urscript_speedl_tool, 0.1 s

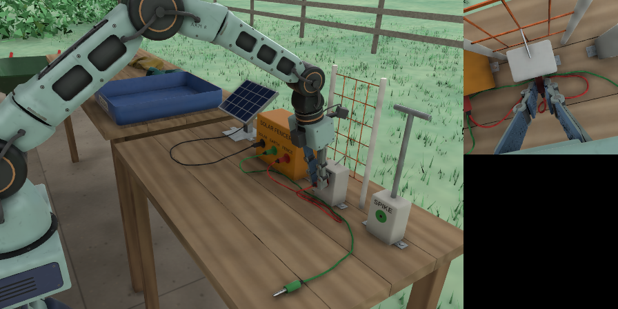R 220 480 848, 23 96 13, 51 0 -86, 16. Base. Camera 1415, 0 44 90, 100 0 0

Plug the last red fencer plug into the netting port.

speedl(in_tool([0.000, 0.000, 0.000, 0.00, 0.00, 0.00]), a=5)
rq_move(180)
set_base([-0.004, 0.000, 0.00])
